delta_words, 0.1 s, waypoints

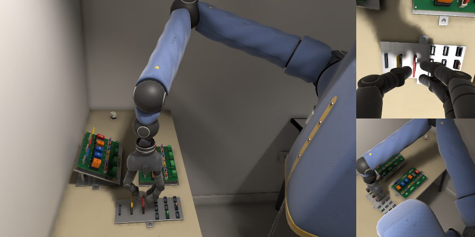R -66 669 700, -1 100 0, 99 1 13, 13, tips 0 -18 176, 15 17 178, -15 17 178. Base. Camera 748, 3 47 88, 100 -7 0

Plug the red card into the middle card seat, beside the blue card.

R left 2 down 17 tipright 1 open 1t500500500i500500500m500500500 B500500500
